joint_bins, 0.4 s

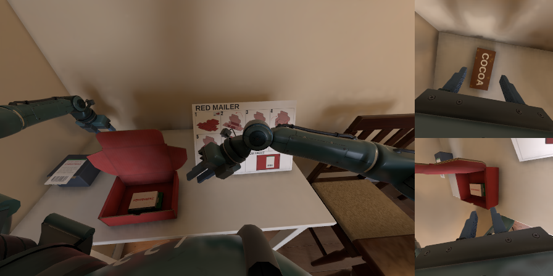R joints 81 20 -88 108 104 -51 49, 324 117 163, -26 66 -71, 41 -59 -70, 30. L joints 96 71 -118 52 108 -52 -6, 503 660 75, 34 10 -93, 28 -96 -1, 74. Torso joints 353. Base. Camera 111 23 510, 73 21 -65, 27 -96 0

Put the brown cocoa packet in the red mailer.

128 128 128 128 128 128 128 69 107 120 132 117 139 141 123 172 128 128 128 128
